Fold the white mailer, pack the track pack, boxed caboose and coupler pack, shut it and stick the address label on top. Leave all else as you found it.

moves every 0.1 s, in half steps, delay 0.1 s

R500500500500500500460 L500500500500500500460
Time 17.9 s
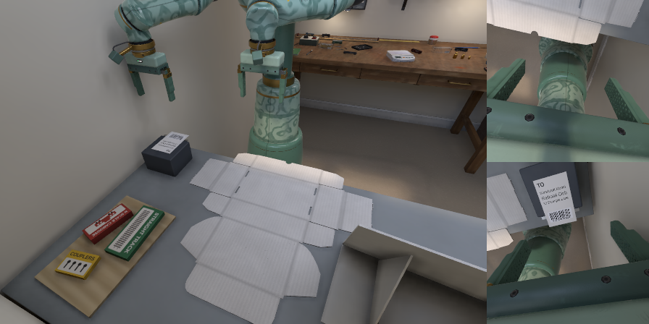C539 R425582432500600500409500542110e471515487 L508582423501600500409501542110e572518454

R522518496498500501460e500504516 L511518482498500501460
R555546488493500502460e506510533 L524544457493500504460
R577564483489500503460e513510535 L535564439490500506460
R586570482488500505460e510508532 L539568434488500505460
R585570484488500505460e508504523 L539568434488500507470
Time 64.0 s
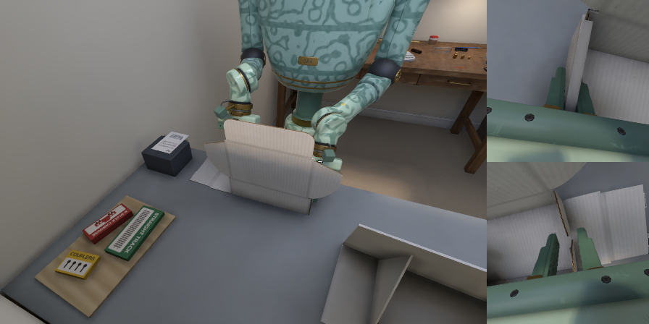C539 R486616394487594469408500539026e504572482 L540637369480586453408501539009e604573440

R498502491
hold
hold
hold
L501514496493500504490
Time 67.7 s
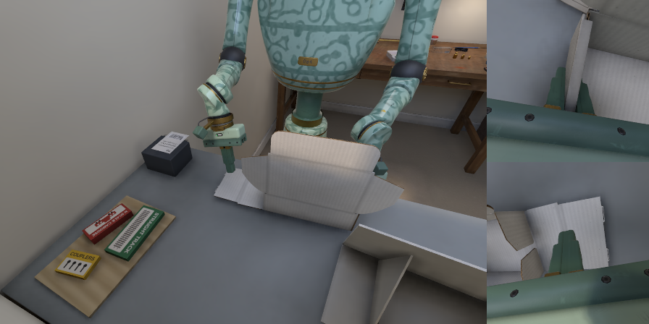C539 R475620383517594469408527530000e481568471 L564636355480586453406495532009e620572435

R438542516495500486500 L503508497496502515500
R458550511497500489500 L503508497495500511500
R480560505496502491500 L503508497494500507500
R500564500496502491500
R523540492492502483500
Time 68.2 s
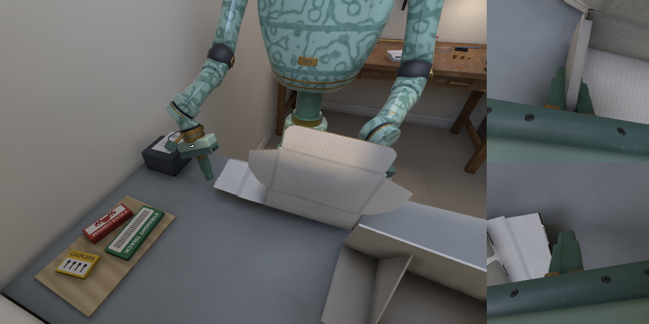C539 R465632386527590466412537530000e476566470 L564636355474585455406488532009e623571434

R541506486488502476500
R541476486488502482500 L501506498490500499500
R536456489491504495500 L501506498489500495500
R537446487491506502500 L499508498489502493500
R547448486489506503525 L496508499489502493500
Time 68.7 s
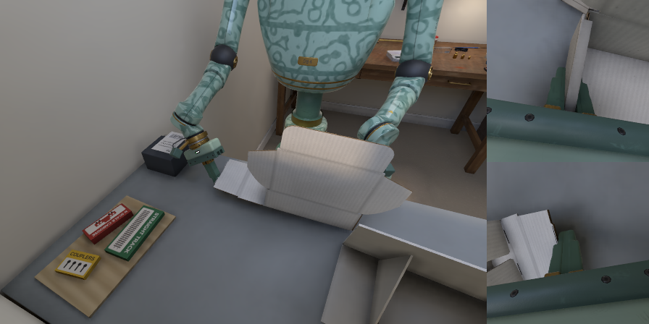C539 R473629383536583457418550528000e480568474 L565636355478586453406493532009e621572434

R552458483489506503500 L496508499489502495500
R552468483489506503540 L498508499488502497500
R550478482489506503540
R553486481489506503540 L499508498
R565494480488506499540 L499508498493502504500
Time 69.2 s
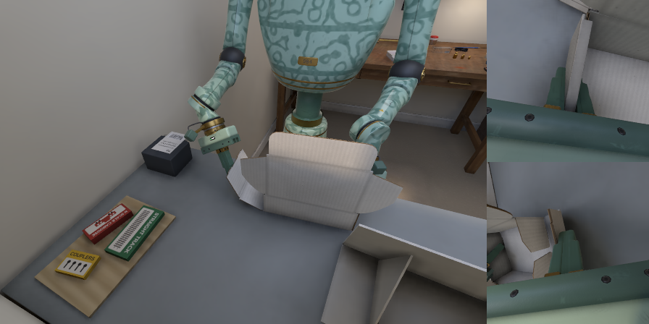C539 R485620380530579447418550528021e488571479 L564636355484586451405501532009e619572435

R564498478490506497526
R564500478493502494500
R561504479494500490500
R557506480496500491500
R552508483
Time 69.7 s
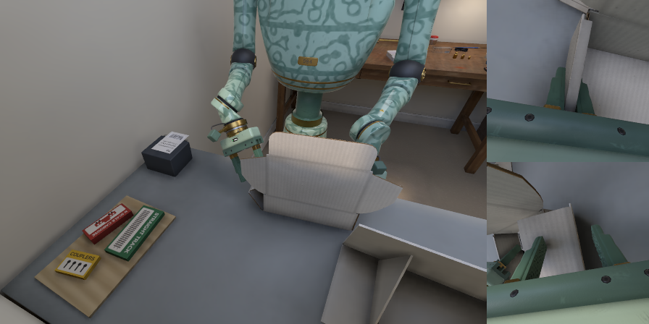C539 R503620374533573440422557526063e497572478 L564636355484586452406501533009e619572435

R547510486502500507500
R541512486506500518497
R527514491509500527500e521496483
R514518495509502536500e510496486
R507522498509502538500e502496486
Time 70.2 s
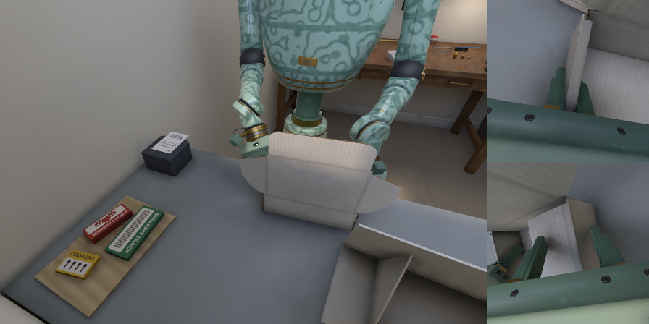C539 R512623371521579443415544529060e503571474 L564636355484586452406501533009e619572435

R505524497507500537497e496496482
R501526498507500535500e503496482
R498528501508502533494e505494481
R495526503505502535500e501494480
R493524502502500532491e498494483
